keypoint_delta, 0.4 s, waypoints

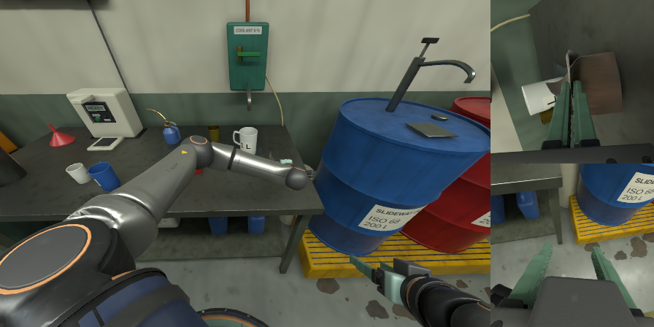R 289 422 144, 15 79 60, 97 0 -24, 54. L 137 448 534, -4 50 87, 3 87 -50, 3. Camera 1396, 0 64 77, 100 0 0

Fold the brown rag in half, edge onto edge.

R500500500 L500521505496452526496439518
